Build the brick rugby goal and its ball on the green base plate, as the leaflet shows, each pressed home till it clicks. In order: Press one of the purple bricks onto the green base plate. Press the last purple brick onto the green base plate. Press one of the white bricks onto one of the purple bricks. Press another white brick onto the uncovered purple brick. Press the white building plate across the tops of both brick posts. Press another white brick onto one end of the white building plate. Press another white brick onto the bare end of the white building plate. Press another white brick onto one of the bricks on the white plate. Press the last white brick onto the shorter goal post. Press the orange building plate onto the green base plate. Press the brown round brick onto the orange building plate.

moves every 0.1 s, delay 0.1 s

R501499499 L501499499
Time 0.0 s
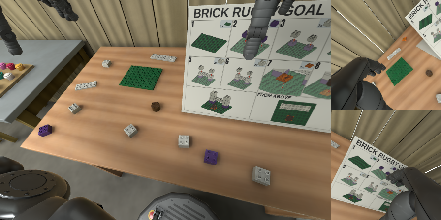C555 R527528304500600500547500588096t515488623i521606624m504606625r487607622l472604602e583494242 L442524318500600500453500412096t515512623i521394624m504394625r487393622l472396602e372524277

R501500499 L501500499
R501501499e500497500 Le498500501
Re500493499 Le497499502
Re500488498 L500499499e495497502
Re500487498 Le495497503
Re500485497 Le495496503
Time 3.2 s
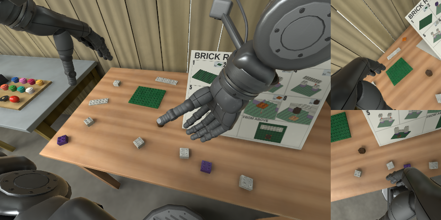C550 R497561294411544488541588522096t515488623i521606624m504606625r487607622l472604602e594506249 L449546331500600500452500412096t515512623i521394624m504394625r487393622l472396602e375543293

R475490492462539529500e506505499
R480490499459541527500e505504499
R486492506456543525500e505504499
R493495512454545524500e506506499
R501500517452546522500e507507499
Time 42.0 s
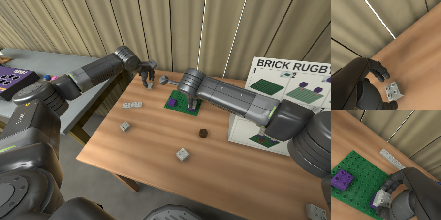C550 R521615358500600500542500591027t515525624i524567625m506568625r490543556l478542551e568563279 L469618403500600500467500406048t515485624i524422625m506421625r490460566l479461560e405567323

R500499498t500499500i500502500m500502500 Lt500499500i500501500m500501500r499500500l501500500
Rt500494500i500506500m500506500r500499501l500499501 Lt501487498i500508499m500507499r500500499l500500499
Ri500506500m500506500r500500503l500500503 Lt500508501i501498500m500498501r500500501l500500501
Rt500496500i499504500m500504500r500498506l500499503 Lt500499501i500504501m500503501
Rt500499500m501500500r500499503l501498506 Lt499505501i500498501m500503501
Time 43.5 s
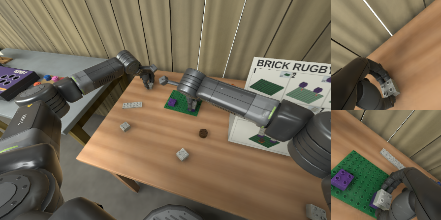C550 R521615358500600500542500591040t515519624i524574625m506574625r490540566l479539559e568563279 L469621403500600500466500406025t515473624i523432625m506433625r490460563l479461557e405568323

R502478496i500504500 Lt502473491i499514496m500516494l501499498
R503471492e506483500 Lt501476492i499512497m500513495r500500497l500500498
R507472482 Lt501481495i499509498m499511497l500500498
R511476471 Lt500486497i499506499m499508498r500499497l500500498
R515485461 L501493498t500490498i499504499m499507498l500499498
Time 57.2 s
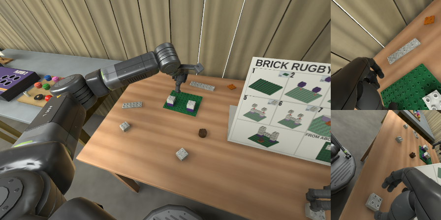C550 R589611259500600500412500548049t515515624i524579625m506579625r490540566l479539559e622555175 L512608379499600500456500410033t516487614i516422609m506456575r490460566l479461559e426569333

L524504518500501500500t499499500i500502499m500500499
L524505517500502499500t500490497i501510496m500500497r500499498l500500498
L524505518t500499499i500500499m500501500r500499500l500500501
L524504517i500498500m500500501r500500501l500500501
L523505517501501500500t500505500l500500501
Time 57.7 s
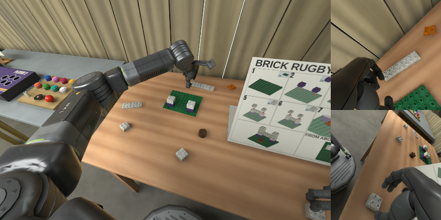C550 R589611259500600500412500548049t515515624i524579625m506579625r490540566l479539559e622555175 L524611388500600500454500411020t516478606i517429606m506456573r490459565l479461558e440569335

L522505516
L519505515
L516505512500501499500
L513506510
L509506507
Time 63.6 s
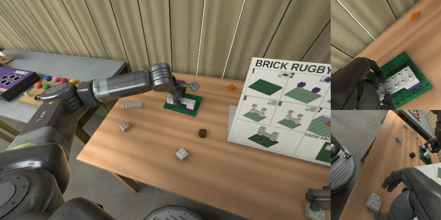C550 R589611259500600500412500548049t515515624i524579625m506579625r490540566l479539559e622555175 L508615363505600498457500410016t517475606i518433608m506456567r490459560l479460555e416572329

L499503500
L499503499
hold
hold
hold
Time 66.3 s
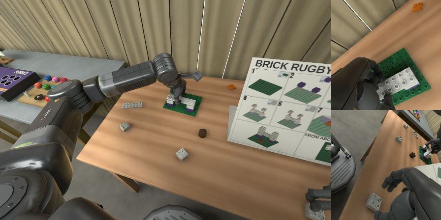C550 R589611259500600500412500548049t515515624i524579625m506579625r490540566l479539559e622555175 L508615364501598482463484408015t516475606i518433607m506456567r490459560l479460555e421571331

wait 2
L499501499i500502500
L499499499t500499500i500501500
Lt500501500i500499500
L499499499t500502500
L499495499505500500500t500503500i500498500
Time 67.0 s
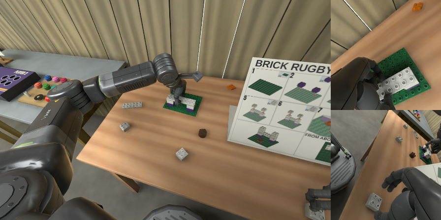C550 R589611259500600500412500548049t515515624i524579625m506579625r490540566l479539559e622555175 L508615363501598482463483408016t516476606i518433607m506456567r490459560l479460555e421572331

L499491499509500501500t500501500i500499500
L499489499513501501500e496494500
L499491499513501501500t500499500i499499500m500500503r500500502l500500502
L499494499509500500500m500500505l500501503
Lm500500505l500501504
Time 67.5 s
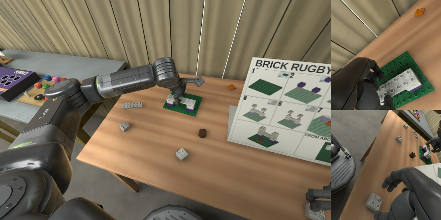C550 R589611259500600500412500548049t515515624i524579625m506579625r490540566l479539559e622555175 L508612364500600499463499407018t516477606i517431607m506456569r490459561l478460556e419570330

Lm500500504r500500502
Lt500497500i500502501m500500503r500501504l501500502
Lt501495500i501504501
Li501505500
Lt501496500i501505500
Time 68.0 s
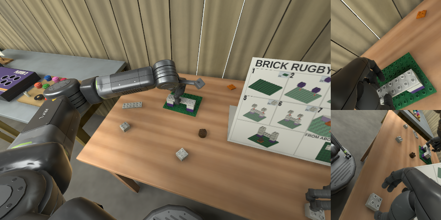C550 R589611259500600500412500548049t515515624i524579625m506579625r490540566l479539559e622555175 L508612364500600500463500407014t517474606i518433608m506456574r490460566l479461559e419570330

L499499500i500505500
Li500505500
Lt500498500i500505500
Lt500497500i501505500
Lt500496500i501505500
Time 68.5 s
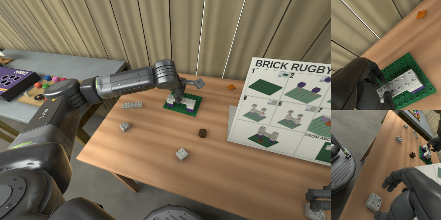C550 R589611259500600500412500548049t515515624i524579625m506579625r490540566l479539559e622555175 L508612364500600500463500407006t518470606i518440608m506456574r490460566l479461559e419570330

Lt500496500i501505500
Lt500496500i500505500
Lt500497500i500505500
Lt500497500
Lt500497500
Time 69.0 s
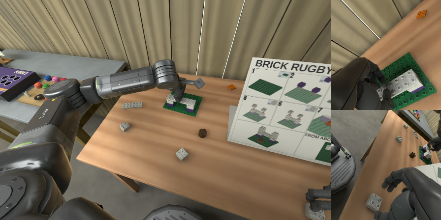C550 R589611259500600500412500548049t515515624i524579625m506579625r490540566l479539559e622555175 L508612364500600500463500407000t518464607i519447608m506456574r490460566l479461559e419570330

Lt500496500
L499502499499500501500t500496500
L499505500498500501500t500495499
L499508500498500501500t500498498i501503498
L499510500498500501500t500496497i501505497m500500497r500500497l500500497
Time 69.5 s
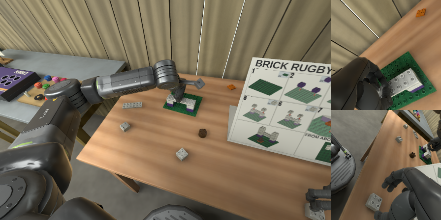C550 R589611259500600500412500548049t515515624i524579625m506579625r490540566l479539559e622555175 L508613364500600499463499407000t518460607i519448608m506456574r490460566l479461559e420570331

L499514499t501490493i502511493
L499517498t503482489i504517489m500500497r500500497
L498516498502500499500t504479486i505519486m500500497r500500497l500500498
L498515497505500498500i504519487m500500497r500500497l501499498
L498515497506500498500m500500497l501499498
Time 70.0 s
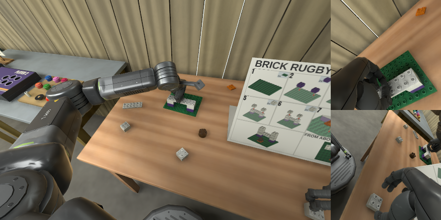C549 R589611260500600500412500548049t515515624i524579625m506579625r490540566l479539559e622555176 L508614365501600501463501407000t517460605i520450606m506456570r490460562l479460556e419572331

L498514498506500499500m500500497r500500497l501499498
L498511498m500500497l500500498
L498508498m500500497r500499497l500500498
L498502499498500501500m500500497l500500498
L499496499496500501500m500500497l500499498
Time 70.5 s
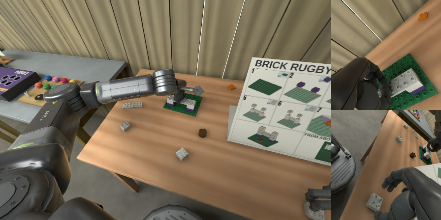C549 R589611260500600500412500548049t515515624i524579625m506579625r490540566l479539559e622555176 L508614365503600508463509407000t517459605i520449606m506456566r491460558l479460553e418572330

L499486499494500502500i504519486m500499498r499499499
L499475500494500502500t504479485i504519485r499499499
L500470499t504479486i504517486m500499499r499499499e504484505
L500473499t504481487i504516487m500499498r500499499l500499499
L499483499t503486491i503511491m500499497r500499498l500499498
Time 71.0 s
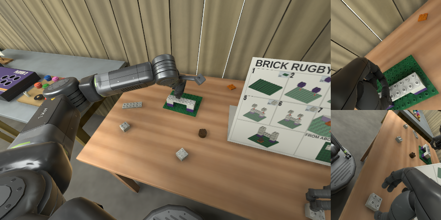C550 R589611259500600500412500548049t515515624i524579625m506579625r490540566l479539559e622555175 L508605364500600500463500407000t517459606i520450607m506455563r490459556l478459551e420567331

Lt502491494i502508494r500499498
Lt501495496i501504497m500499498r500499498l500499498
Lt501500499i501499500m500499498r500499498
R499499499 Lt501501499m500501502r500499501l500500501
Lt500501500i500497502r500499501
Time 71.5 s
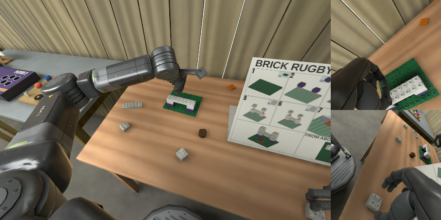C550 R589611259500600500412500548049t515515624i524579625m506579625r490540566l479539559e622555175 L508602364500600500463500407000t517460606i520450607m507454559r490457554l478457549e420566331

Lt500510509i498487512m500506511r500500501
Lt497526518i499466519m498496538r500501503l500501501
Lt499544517i503452514m499463559r500501504l501502504
Lt499542508i505459504m497438552r500502507l501502505
Lt500528500i505477498m500442528l501502508
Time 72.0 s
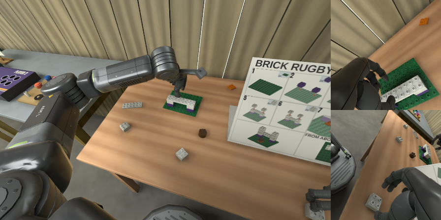C550 R589611259500600500412500548049t515515624i524579625m506579625r490540566l479539559e622555175 L508602364500600500463500407034t516484623i519417626m506454598r490458557l478458551e420566331

Lt499513498
Li501498499m502488499r500500502
Lm501496499r500500502
hold
Lt500499500i500498499r500500502l500501501
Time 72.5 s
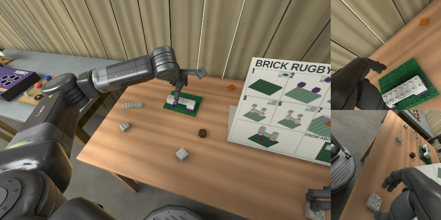C550 R589611259500600500412500548049t515515624i524579625m506579625r490540566l479539559e622555175 L508602364500600500463500407096t515513623i524397625m506394625r490459564l478460559e420566331

R499503500 L497499498t500494502i500504500m500507500r500500502
R498511500500501500500 L494499497500501500500t500488502i500509500m500512500
R497518500 L491500496500504500500t500484501i500508499m500513500
R497521500 L488500495500509500500m500513500
R498518500500501500500t500502500 L486500494500515500500t500491499i500506499m500513500
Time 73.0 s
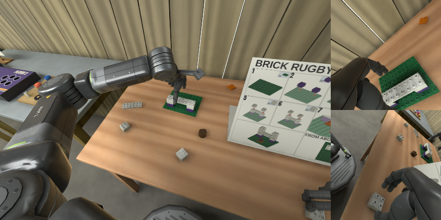C550 R589615259500600500412500548049t515515624i524579625m506579625r490540566l479539559e622555176 L506602363500600500461500408081t515502625i523407627m506405625r490459566l478461560e418566331

R499514499t501512498i500495499m500495499r500500499l500500499 L483500492500518500500t500490500i500511500m500512500
R500509499t500503500i500498500m500498500r500500501l500499500 L481501491500520500500t500492500i500513500m500505500
Rt500506500i500493500m500493500r500500501 L479501490500521500500t500494500i500505500m500505500
Ri500491501m500491501l500500501 L477501490499521499500t500496500i500504500
Ri500495500m500496500 L476501489499521499500m500502500
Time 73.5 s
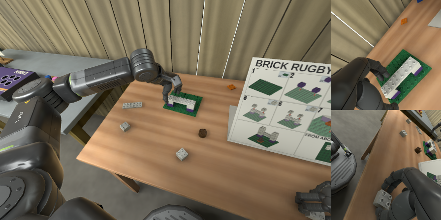C550 R589622260500600500413500549038t515521624i524574625m506574625r490540567l479539559e623557177 L496603359500600501432500427054t515488624i523419625m506419625r490459566l478461560e401564322

Rt500503500i500495500m500495500r500500499 L475501489500520500500t501485498i500509499m500507498r500500498l501499498
Rt500503500i500497500 L475501489500520500500t500498500i500501500m500501500r500501500l501500500
Rt500503500 L475502489500521500500t500501500r500500501
Rt501508499i499496499m500497499l501500499 L476502489500521500500l500500501
R499494500t502523493i498489496m500490496r500501498l501500497 L476501489500521500500
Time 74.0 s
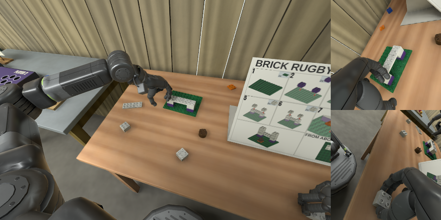C550 R589622260500600500413500549029t515523624i524568626m506568625r490540566l478539560e623557177 L484604354500600500410500456046t515483624i523422625m506422625r490460566l479461560e389560313

R499484500t504536486i498482494m500484493r500500497 L475501489500521500500
R493475506500503500500t503532488i498484495m500485494r500500497 L475501490500521500500
R482472515500507500500i498483495m499484494r500500497l501500497 L476502489500521500500
R470476524500512500500t503528490i498484495m499485494r500500497e506497521 L476502489500521500500
R462483531500517500500t502525492i499486496m499487495 L476502489500521500500
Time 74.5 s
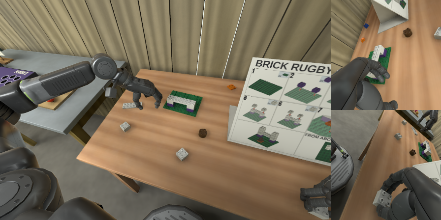C549 R584612264500600500416500555026t515526624i523567625m506567625r490540562l479539556e624556180 L472605349500600500400501491048t515485624i523422625m506422625r490459566l479461560e382557306

R458489535500519500500t502521494i499488497m500489497r500500497l500500498 L476502490500521501500
R456493536500520500500t501516496i499491498m499492498l500500498 L476501490500521501500
R456494537500521500500t501513497i499493498m499493498r500501497l500500498 L476501489500521500500
R457495536501521501500t501510498i499494499m499495498l500501498e500501560 L476502489499521500500
R457495536501521501500t501508498i499496499m500496498r500501498 L477502489500521500500
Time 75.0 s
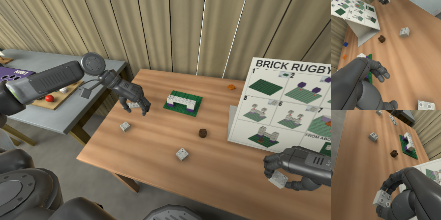C550 R565608280501600499436501577027t515525624i524567625m506567625r490540559l479539553e627556200 L461606344500600500403500524048t515485624i523422625m506422625r490459566l479461560e380555302

R457495537500522501500t501509498i499495499r500501499 L478502490500521500500
R459494540500522500500t501511497m500495498l500501499 L480502491500520501500
R463494542501522500500t501515496i499492498m500493498r499501499 L483503492500520501500
R467495545501521500500t502519495i499490497m500491497r499501499 L486503492500520500500
R471495546501521500500t502521494i499489497m500490497r499501499l500501500e465499559 L488503493500517500500
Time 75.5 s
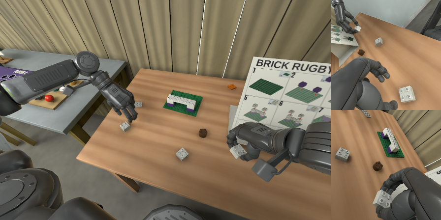C550 R543605303500600499472501596027t515525624i524567626m506567625r490542557l478541551e617558242 L449608339500600500420500560048t515485624i523422625m506422625r490459566l479461560e379555301

R475495548500521500500r500502499e462496553 L492504495500512501500
R478494550501521500500e459496548 L496505497500507501500
R479494551501521500500e456497544 L499504498
R479495551501521500500t502519495i498490498m499491497e454497540
R479495551501521500500e450496537
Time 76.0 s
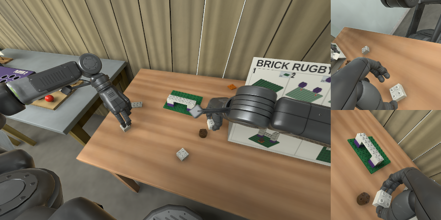C550 R531603328500600499508501600026t515525624i524566625m507567625r490543556l478542551e596556266 L446611337500600500430500572048t515485624i523422625m506422625r490459566l479461560e380556302

R480495551500520500500t502518495i499491497m499492497e447496533
R481496549500518500500t502517496i499492497e447497528
R483499545501515500500t501515497i499493498m500494498e449499522
R487505535501510500500t501515496e458502516
R492510522501505500500t501518495i499491498m500492497
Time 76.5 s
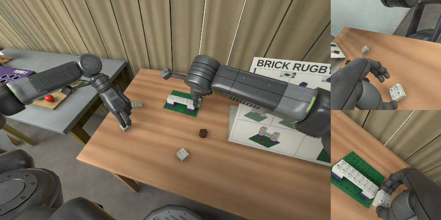C550 R521602353500600499538501592027t515525624i523567625m506567625r490543556l478542551e571555279 L446611337500600500430500571048t515485624i523422625m506422625r490459566l479461560e380556302

R497511510501502500500t501517495
Rt501516496i499491498m499493497
Rt501515496i499492498
R501499498
hold
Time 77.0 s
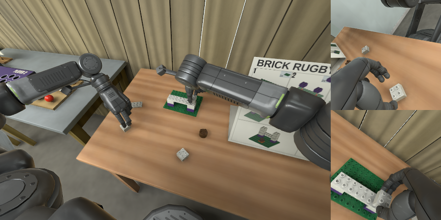C550 R520605358500600500541500591027t515525624i523567626m506567625r490543556l478542551e568557280 L446610337500600500430500571048t515485624i523422625m506422625r490459566l479461560e380556302

hold
Rt501517496
R501499498 L501499498
L502499498
hold
R501499499
Rt501515496m500493498
